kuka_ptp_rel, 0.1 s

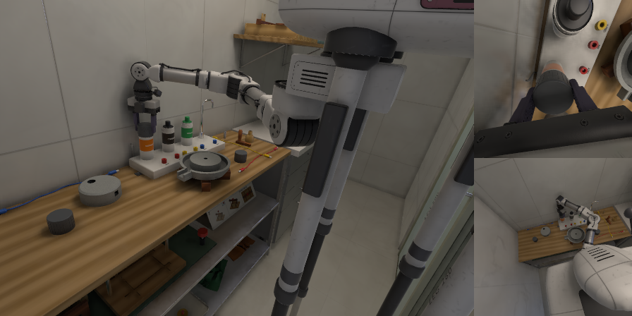R joints 38 95 -88 77 94 -93 104, 845 5 969, 0 0 -100, -91 -42 0, 58. Torso joints 659. Base. Camera 29 607 1325, 47 -77 -43, -82 -56 10

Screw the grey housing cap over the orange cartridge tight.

PTP_REL {A1 -0.04, A2 -0.15, A3 0.15, A4 -0.09, A5 -0.15, A6 -0.15, A7 1.98}
GRIP(48.1)
